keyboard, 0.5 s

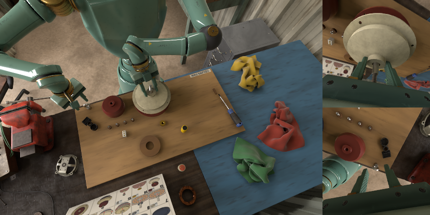R -351 639 281, 0 100 0, -59 0 -81, 41. L -48 659 352, 25 86 -44, 87 -1 50, 45. Base. Camera 801, 0 93 38, 100 0 0

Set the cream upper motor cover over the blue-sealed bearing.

L> f23 x10
